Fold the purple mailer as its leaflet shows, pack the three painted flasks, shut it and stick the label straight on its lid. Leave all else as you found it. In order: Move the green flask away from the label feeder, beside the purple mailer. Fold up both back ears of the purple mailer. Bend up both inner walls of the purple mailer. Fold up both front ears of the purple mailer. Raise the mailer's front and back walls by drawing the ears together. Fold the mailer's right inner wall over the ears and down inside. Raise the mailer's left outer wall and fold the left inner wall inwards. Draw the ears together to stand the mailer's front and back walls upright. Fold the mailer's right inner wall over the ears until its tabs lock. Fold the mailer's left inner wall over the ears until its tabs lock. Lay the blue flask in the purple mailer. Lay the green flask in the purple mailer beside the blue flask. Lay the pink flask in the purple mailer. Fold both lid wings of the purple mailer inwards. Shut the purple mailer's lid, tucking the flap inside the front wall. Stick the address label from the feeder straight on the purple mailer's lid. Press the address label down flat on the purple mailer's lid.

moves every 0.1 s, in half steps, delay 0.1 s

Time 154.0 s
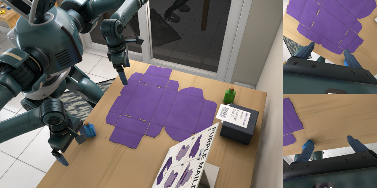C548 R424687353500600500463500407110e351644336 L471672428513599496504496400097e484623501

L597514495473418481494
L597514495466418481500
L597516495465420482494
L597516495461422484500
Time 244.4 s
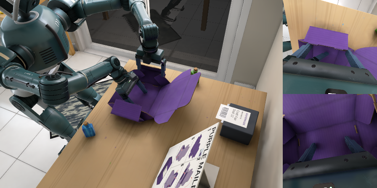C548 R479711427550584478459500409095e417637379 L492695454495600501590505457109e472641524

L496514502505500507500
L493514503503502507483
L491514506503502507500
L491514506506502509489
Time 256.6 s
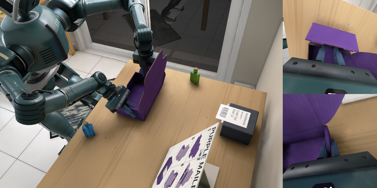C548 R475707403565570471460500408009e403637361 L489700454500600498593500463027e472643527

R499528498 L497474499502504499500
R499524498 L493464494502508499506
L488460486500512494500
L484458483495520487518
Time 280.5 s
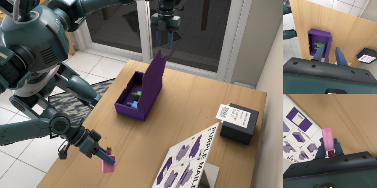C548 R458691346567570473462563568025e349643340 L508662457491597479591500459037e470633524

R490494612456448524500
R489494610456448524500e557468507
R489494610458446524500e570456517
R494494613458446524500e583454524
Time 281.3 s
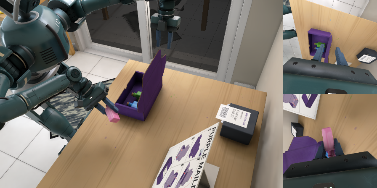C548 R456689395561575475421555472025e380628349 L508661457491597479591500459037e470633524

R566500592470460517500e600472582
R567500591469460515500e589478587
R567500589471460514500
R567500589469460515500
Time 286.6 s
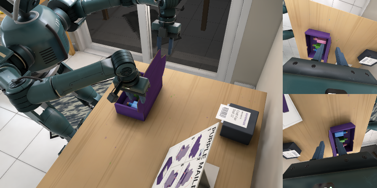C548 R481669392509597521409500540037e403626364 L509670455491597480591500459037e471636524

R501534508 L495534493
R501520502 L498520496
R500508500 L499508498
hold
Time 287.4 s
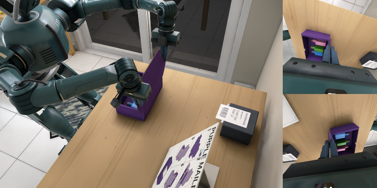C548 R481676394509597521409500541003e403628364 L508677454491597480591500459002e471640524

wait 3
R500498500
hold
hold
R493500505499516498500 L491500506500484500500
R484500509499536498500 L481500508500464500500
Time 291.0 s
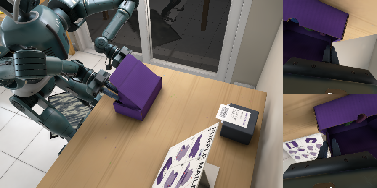C548 R458688414581547465542494590016e408611380 L482691455581546464537506593002e471646538

R462480485564484515500e350502371
R476486488571484516504e341532381
R484490492572484518500e350554403
R489490494571484516500e371568427
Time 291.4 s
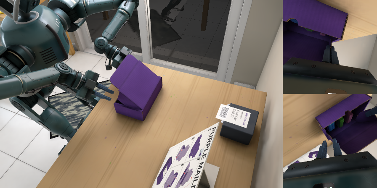C548 R451684411577564502535455582019e379612355 L482691454582546465537505593002e471646537

R492490497566484514500e402562456
R497490497552488511500e440534479
R499490498541490509500e467518492
R502494499534492510503e478526489
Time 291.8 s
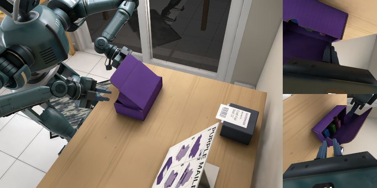C548 R450681410568563539534427559019e357623345 L482691455582546465536505593002e471646537

R502494499533492508500
R500494500534492510503e485564485
R502492499539490512500
R503492501547488513500
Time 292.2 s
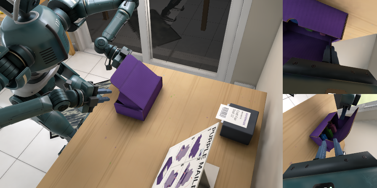C548 R450680410561554558537416540024e353632342 L483691455582546466536505593002e471646537

R505490502551486514500
R509486505560482519500
R512482508572478523504
R515480509581476523500
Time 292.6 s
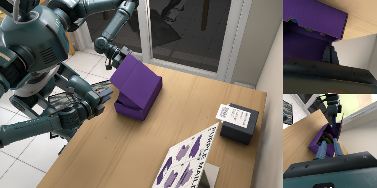C548 R452677410546531583545411508027e355646340 L482691455582546465536505593002e471646537

R517478510581476523500
R520482522556482516500
R519488542525492507472
R514494544
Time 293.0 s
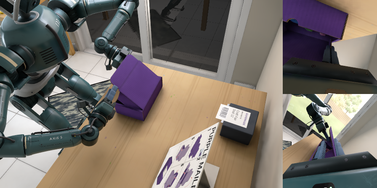C548 R456672414531492595558423475027e367658342 L483691454582546466536505593002e471646537

R506498530500500500500
R503500514
R500502506
hold
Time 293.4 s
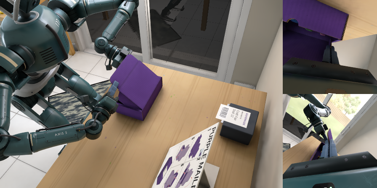C548 R458671419531491595558423474002e371659344 L483692455582546465536506593002e471646537

hold
L498498501501500497512
L495496504
L482490509504502498500
L475480519505506502497
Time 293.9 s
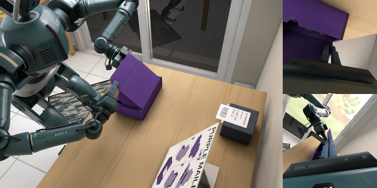C548 R457671419531490595558423473002e371659344 L482691455582545465536505593013e471646537

L484466539512508523500
L499458555515510548497
L518458540517510558500e462466593
L540464523519506562500e479494550
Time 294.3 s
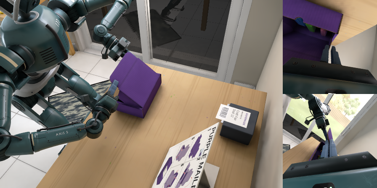C548 R457671421529489595558423473002e372660344 L478685461570561463543506590008e467639550

L551466503520502561491e502504495
L557470477523498556500
L561474454525496550500
L549484428527496541500
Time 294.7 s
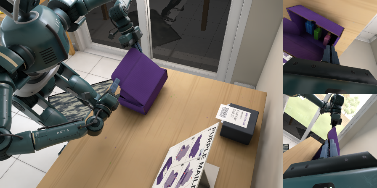C548 R459671422532490594558423472006e372660344 L485677459532590469545514588003e467638549

L521498403526498533500
L495514392524498521500
L468534385520502511500
L455566395517504504500
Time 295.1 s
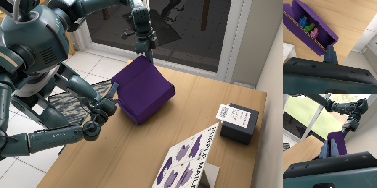C548 R456673417533491594558424473009e369659343 L494675443509599488540507592000e470634520

R503500501500500500500 L500500500500500500500
R508498503 L498476520
L499482507498498496500
L496508491
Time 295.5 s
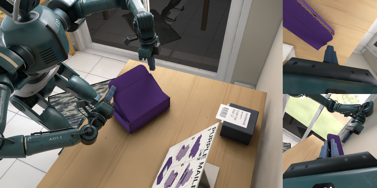C548 R455673415532491594558424473007e367659343 L495676439507599490539506592000e470634514

hold
L501500502
R499506498497510503510 L495504476502512499500
R497508499494522500500 L484508444504526500500
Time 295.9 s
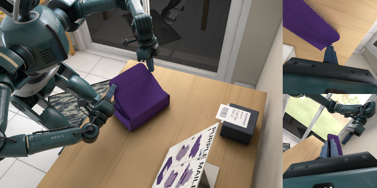C548 R455673416532490594558423472007e368660343 L494676438508599492539504592000e470634513

R495506498493528499500 L477510427506534500500
R495502498495530498500 L479512427504536498500
R496504500495530498491 L480518430504534498500
R497504499494530496500 L481526432504532500500
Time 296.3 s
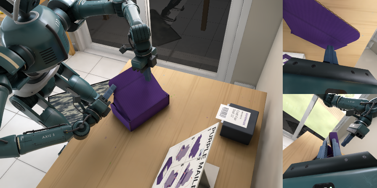C548 R455674416550493586551421464017e359660342 L490678424506600494559501581000e466634498

R497504499496528495500 L481536437503530501500
R496504500496528495500 L484546444503526501500
R496504500497520497500 L490534465502516499500
L494514485
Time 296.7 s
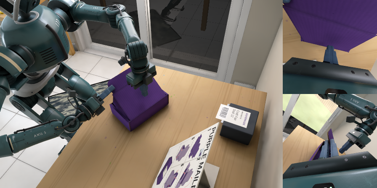C548 R454675416568493573539419457006e351663342 L486686410505600495576500565000e459639482

L501502497499502498500
R500500500
hold
hold
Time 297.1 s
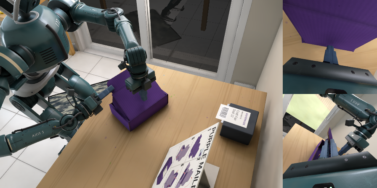C548 R454675416570494571537418456006e350664342 L486688408505600495578499563000e458639480

L500498500
hold
hold
L501498502
hold
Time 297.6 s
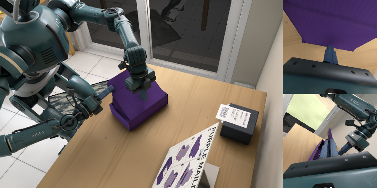C548 R454675416570494571537418456006e350664342 L486688408505600495578499563000e458639481

hold
hold
R500500500498500501494 L498506505498498501500
L496512510499496503500
R499498498501498502500 L497514510
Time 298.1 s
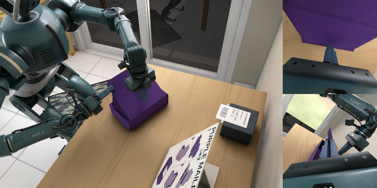C548 R454675416570494571537418456006e350664342 L486688408505600495577499563000e459639482

R499496498503496503500 L499514503
R502492495 L500512500
R504490494497498497500 L500508500
R503494497481500486500
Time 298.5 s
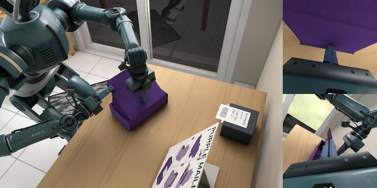C548 R454674415569494572539419456002e350663342 L485691410504600495577500564000e460641483

R500500500465500471500 L500504500500500500500
R498508501451498459500
R498514501439496451500
R500518500432496445500
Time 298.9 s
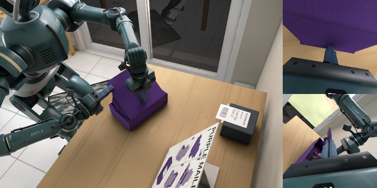C548 R454674415568497574522405476002e350663342 L485690409505600494577500564000e460641483

R500520500432498444500
R503520497429498443500
R505518496428498445500
R506516493434496449500e501490497
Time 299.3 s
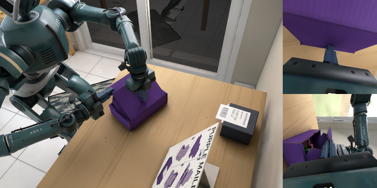C548 R454678415568505573480405525002e350664342 L486690409505600494577500564000e460641483

R505514491447496459510e504490498
R502510495470498480506 L496508502
R500504500496500502520
R497498503529502529500
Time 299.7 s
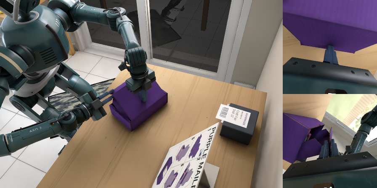C548 R455680414569511571454431556013e350663342 L486691410505600494577500564000e460641483

R492492507555502551500
R495486509567504559500
R493482503565504553500
R478486483541502533500
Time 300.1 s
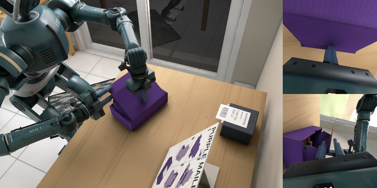C548 R454679415568507573480406528024e350662341 L485691410505600495577500564000e460641484

R466494464513500512500
R473498472
hold
hold
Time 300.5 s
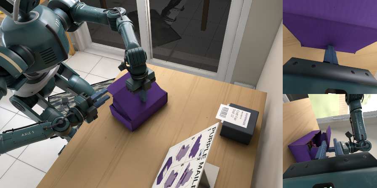C548 R448677410567504574494401510024e343660341 L485691410505600495577500564000e460641484

hold
hold
R493470503488506492482 L499506503500492500500
R492446512474514485476 L500508504500486500500
R512466540462526481500 L498510505500490500500
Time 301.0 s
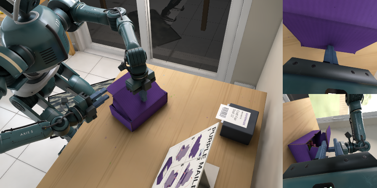C548 R448674410569505573492401514021e342658341 L485691410505600495575500566000e460641484

R541500568456534477500 L500510504
R561520576461530479500e628510502 L499510503
R571534575465526488500e653518515
R552542548455528497500
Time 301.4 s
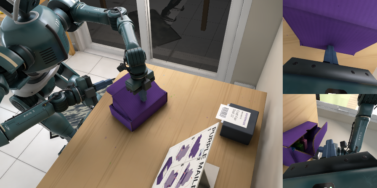C548 R455672423583512554484412545000e356656341 L485692410505600494572500569000e461641485

R522544517438530502500 L501508502
R510544498428522503500
R515540489424512503500 L501508502
R521534483423500501500e562444531 L501506502
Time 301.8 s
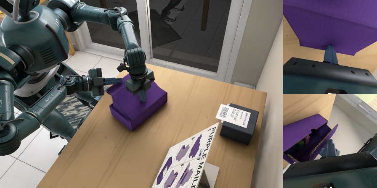C548 R462681430592528529494439579000e381652346 L485692411505600495572500569000e461641485

R522528480428492499500
R525520477443490497500
R525516477462490496500
R520506481481494495500
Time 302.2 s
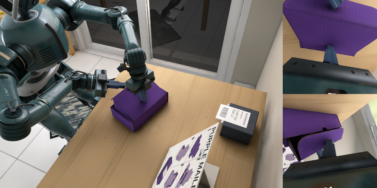C548 R465687428591539516489487598000e391642351 L485692411506600494572500569000e461641485

L497508503
R511500489
R511500489500504500500
hold
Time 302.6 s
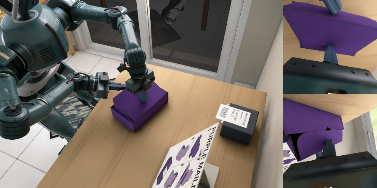C548 R466688426591538516484496599000e391641351 L485692410506600494572500569000e461641485

hold
R513492488 L497506503
R514484486 L497504503
R515480485 L495502504
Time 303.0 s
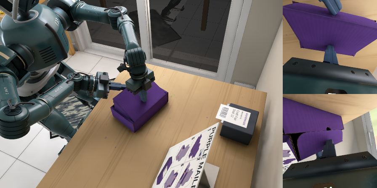C548 R466687426591539516485496599000e391640352 L485692410506600494572500569000e461641485

R515484485 L495502504
R517486484
R517492484 L493506505
hold
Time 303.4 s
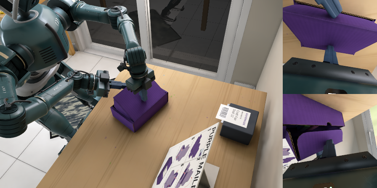C548 R468684425591539516485496599000e390638351 L486691410506600493572500569000e461640485

R513498488
hold
hold
R510508492 L490512508504496505500
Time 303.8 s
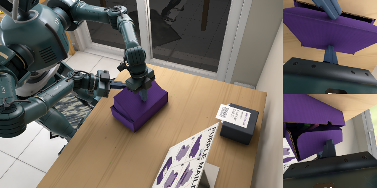C548 R468684425591539516484496599000e389637351 L486691410507600493572500569000e461640485

R507518495 L489514509504492505500
R503526497 L489516509504494505500
R503528497 L489518509
R505526496 L490518508503500503500
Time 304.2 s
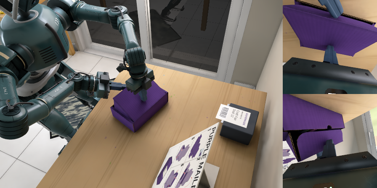C548 R467687426591538516484496599000e390640351 L485692411506600494569500572000e461641486

R503522497 L490518508
R490512508 L490522508
R480500519 L491528506
R478488515 L493532505
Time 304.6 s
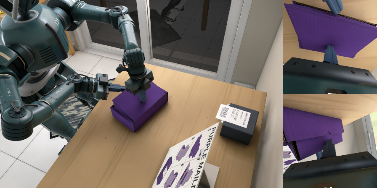C548 R465691428591538515486496599000e392644352 L484694412506600494569500572000e462641487

R480484504 L497526503
R484474493 L498520501
R487470490 L500516500
R493478494
